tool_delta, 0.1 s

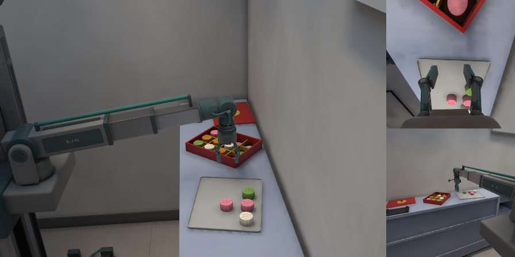R 85 851 1452, 0 100 0, 100 0 -8, 58. Base. Camera 938, -3 44 90, 100 6 0

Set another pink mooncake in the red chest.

R425498500500500500500 B500500500
